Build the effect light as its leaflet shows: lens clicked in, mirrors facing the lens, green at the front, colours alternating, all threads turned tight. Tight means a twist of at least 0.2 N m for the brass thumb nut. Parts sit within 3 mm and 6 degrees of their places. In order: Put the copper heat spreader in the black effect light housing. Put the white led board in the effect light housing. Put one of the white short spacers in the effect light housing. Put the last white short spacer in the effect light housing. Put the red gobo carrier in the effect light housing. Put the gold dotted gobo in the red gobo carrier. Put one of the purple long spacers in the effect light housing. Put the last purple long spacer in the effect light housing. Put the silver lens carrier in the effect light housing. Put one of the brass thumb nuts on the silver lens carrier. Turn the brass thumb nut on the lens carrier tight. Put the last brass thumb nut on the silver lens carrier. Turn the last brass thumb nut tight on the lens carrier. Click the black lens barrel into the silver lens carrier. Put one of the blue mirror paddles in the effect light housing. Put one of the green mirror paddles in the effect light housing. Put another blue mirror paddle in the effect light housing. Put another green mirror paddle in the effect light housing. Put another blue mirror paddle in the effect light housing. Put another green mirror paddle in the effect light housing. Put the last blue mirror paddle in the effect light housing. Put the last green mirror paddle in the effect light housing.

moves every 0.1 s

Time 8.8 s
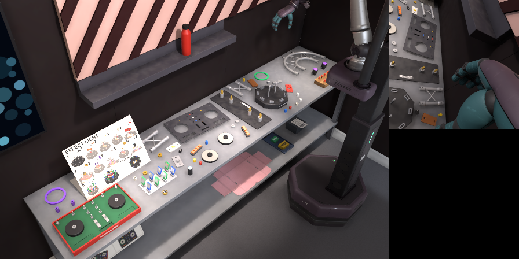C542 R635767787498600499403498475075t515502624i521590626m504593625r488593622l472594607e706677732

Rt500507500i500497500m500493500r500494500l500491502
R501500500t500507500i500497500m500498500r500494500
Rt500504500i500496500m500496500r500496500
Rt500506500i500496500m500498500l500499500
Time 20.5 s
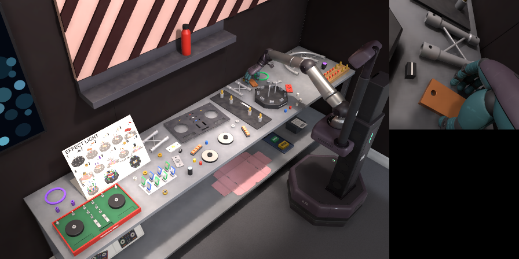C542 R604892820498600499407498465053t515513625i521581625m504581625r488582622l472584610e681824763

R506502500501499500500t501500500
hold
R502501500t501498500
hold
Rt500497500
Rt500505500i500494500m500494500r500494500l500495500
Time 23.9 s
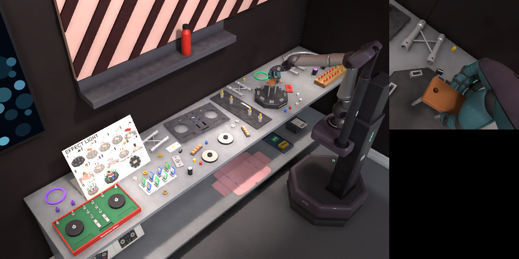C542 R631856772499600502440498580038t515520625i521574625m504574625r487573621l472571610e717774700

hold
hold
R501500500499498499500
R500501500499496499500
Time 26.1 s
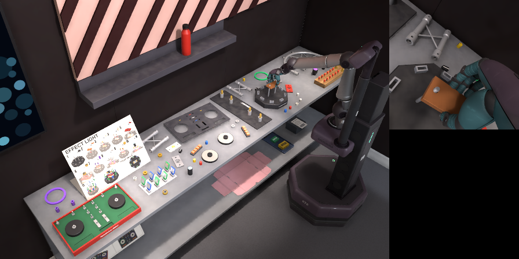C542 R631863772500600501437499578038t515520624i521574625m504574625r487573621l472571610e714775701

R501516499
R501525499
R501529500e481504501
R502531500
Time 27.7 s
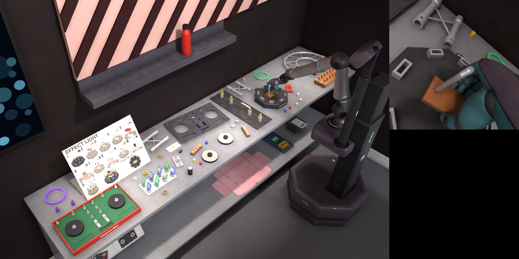C542 R631882772500600501437499578039t515520625i521574626m504574625r487574622l472571610e702777703

R501497499t500497500i500503500m500503500r500503500l500504500
R501485499t500495500i500505500m500505500r500505500l500506500
R501469499t500491500i500509500m500509500r500508500l501509500
R501451500t500494500i500505500m500505500r500505500l500508500
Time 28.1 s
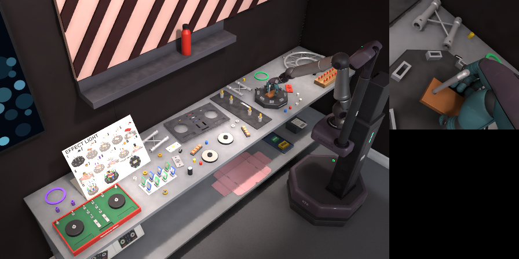C542 R631878772500600501437499578050t515514625i521580626m504580626r487579622l472578610e705777702

R502440500t500497500i500502500m500502500l500506499
R502438500t500501500i500499500
R502443500
R502460500l500501500
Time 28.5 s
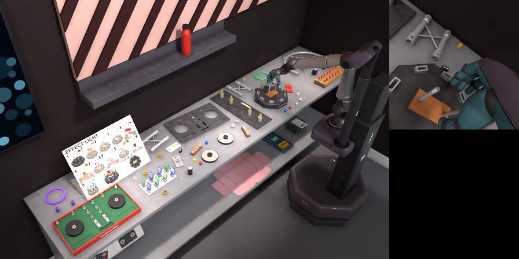C542 R631860772500600501437499578055t515512625i521582626m504582626r487582622l472583609e715775700

R501477499
hold
hold
hold
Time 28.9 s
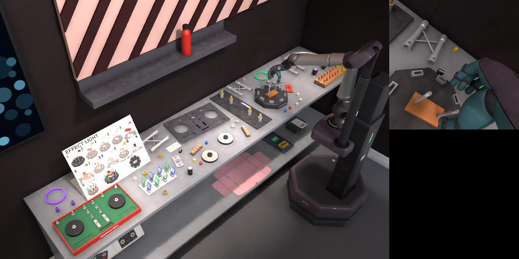C542 R631855771500600501437499578055t515512625i521582626m504582626r487582622l472584609e717774700

hold
hold
Rt500497500i499503500m500495498r500499500
Rt501490501i498511501m501482489r501485495l501493500
Rt501482500i496519500m501468472r502465478l504471493
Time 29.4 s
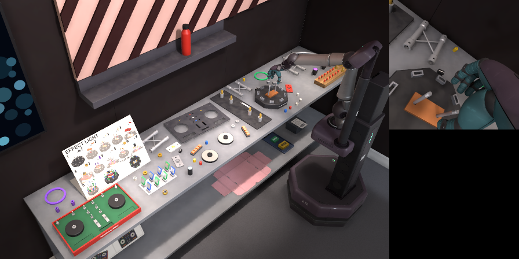C542 R631855771500600501437499578058t515506625i520590627m505569618r488572619l473579609e717774700

Rt500480498i495517498m502469459r502463458l507456473
Rt500485497i498512497m500481466r501476452l505466458
Rt500492498i498506498m501494478r500492471l502485459
Rm501499491r501499487l500498477
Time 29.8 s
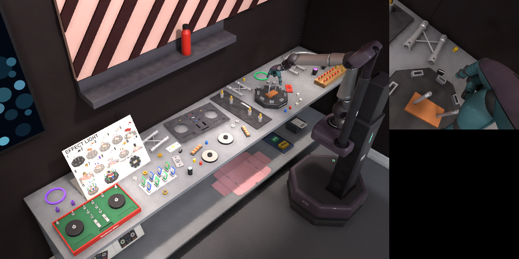C542 R631855771500600501437499578071t515488623i516604624m506544578r489540570l478539564e717774700

Ri499503499m501500495r500501496
Rr501501497l501500498
R500499500t500511502i499494502
R492500496t500517501i499489502
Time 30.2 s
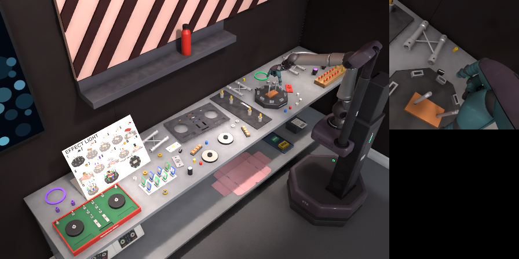C542 R631855771500600501437499578065t515493624i515602625m507544574r490541567l479539560e717774700

R481501491501500499500t500515498i500488501
R466507484502499498500t500511493i500489497
R453513478502499497500t500511487i500491492
R444521474503499496500t501510485i501487482
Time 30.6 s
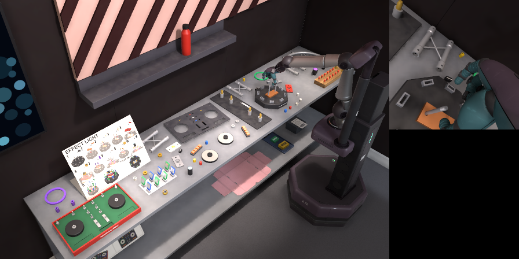C542 R620857767502600503437500577038t515512615i515586620m507544574r490541567l479539560e710775700

R440526472503498496500t500507497i500494497m500500499r500500499l500501499
R441529473503498496500t500499500i500499496m499500500
R447530476503498497500t499500499i500500499
R459528481502499498500t500506495i501492495m500500498r500500498l500500499
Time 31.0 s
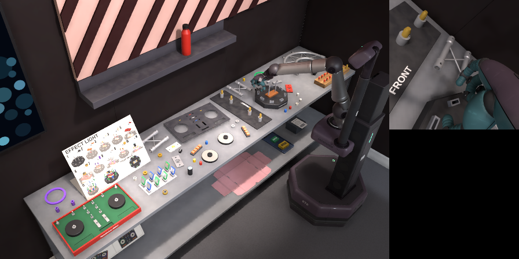C542 R602866759507600506435500576032t515515611i516580613m506544574r490541566l479539559e693780698

R472524486t500501496i500498494m501500500r499500500l500500501
R485516492t500501500i500498499l500499500
Rt500505499i500495497m500500498r500500498l500500498
Rt500499498i500501498m500500501r500500501l500500501
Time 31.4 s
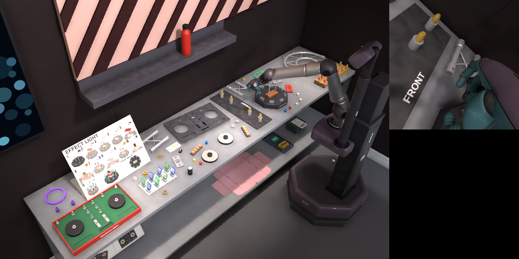C542 R597871756508599506435500576024t515520609i516574609m506544573r490540564l478539558e686784697

hold
R501500500m500500502l501500502
Rt500498500
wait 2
B500502500
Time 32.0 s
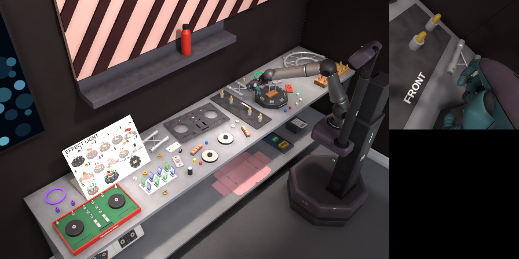C542 R597872756507600506435500576030t516516607i516578607m506544574r490540566l479539560e686784697

B500507500
B500515500
B500524500
B499532500
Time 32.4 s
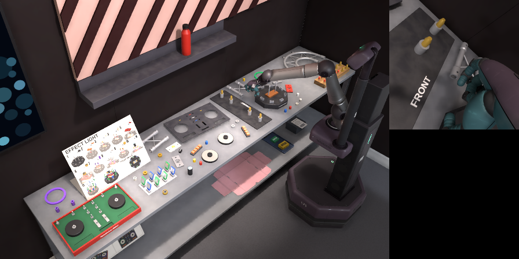C542 R592872752507600506435500576030t516516607i516578607m506544574r490540566l479539560e681784693

B499539499
B499546499
B500552499
B500557500
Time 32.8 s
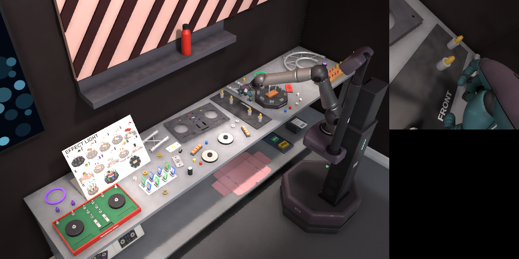C542 R579872740507600506435500576030t516516607i516578607m506544574r490540566l479539560e667784680

B499562500
B499566500
B499569499
B499571499
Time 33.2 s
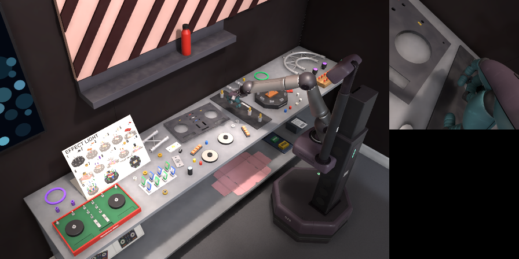C542 R558872721507600506435500576030t516516607i516578607m506544574r490540566l479539560e647784662

B499573499
B499573500
B499572500
B499570499
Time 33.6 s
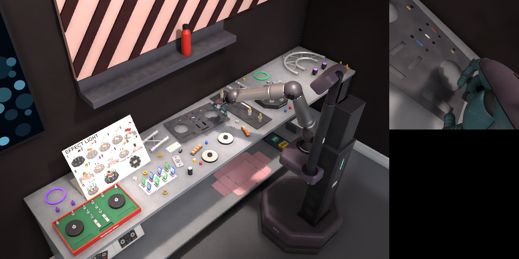C542 R535872700508600506435500576030t516516607i516578607m506544574r490540566l479539560e624784641

B500567499
B500564499
B499560500
B499555499
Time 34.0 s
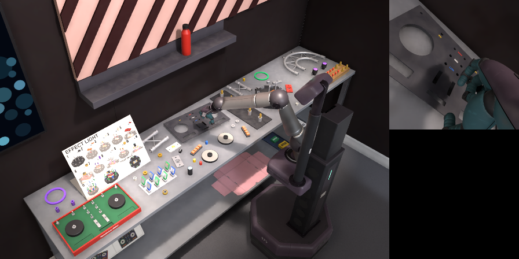C542 R514872683508600506436500577030t516516607i516578607m506544574r490540566l479539560e603784623

B499549500
B500542500
B500535500
B500528499
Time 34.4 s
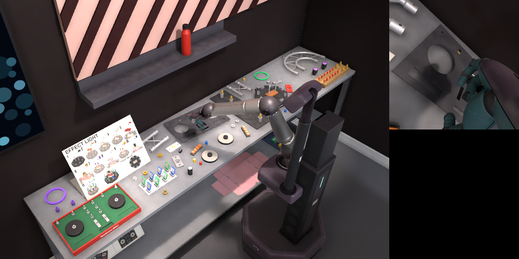C542 R501872670508600506436500577030t516516607i516578607m506544574r490540566l479539560e589784610

B499520499
B499512500
hold
hold
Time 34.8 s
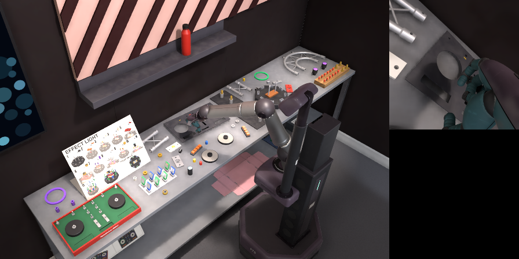C542 R496872666508600506436500577030t516516607i516578607m506544574r490540566l479539560e585784606

hold
hold
hold
hold
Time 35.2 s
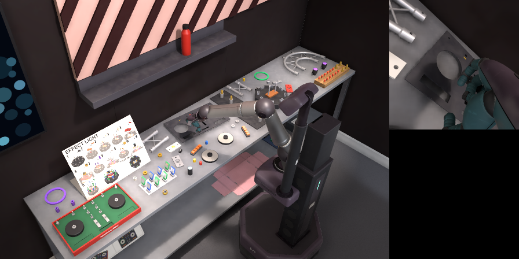C542 R496872666508600506436500577030t516516607i516578607m506544574r490540566l479539560e585784606

hold
R492499495
R480499489501499499500
R464503481502499498500
R451508475503498497500
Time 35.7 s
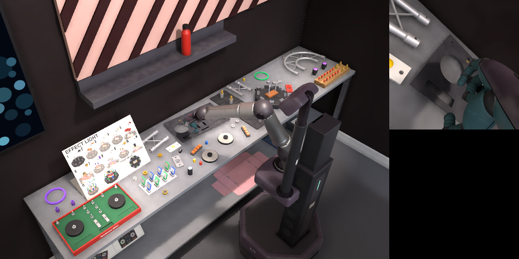C542 R491872664508599507435500576030t516516607i516578607m506544574r490540566l479539560e581786606

R442515471503498496500
R437520468504498496500
R439525469504498496500
R446528471503498497500
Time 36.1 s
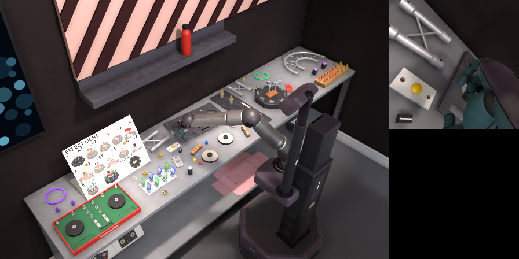C542 R473877655513599511434500575030t516516607i516578607m506544574r490540566l479539560e566797603

R461528478
R476526486501499499500
R488518494
hold
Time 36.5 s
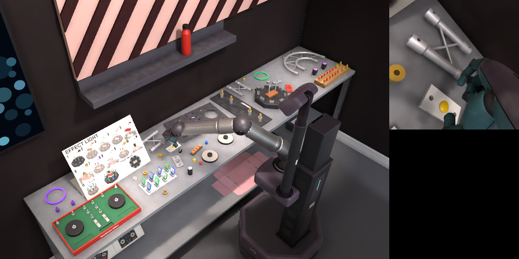C542 R462886649515598513433501574030t516516607i516578607m506544574r490540566l479539560e557807601

R499504499
hold
hold
hold
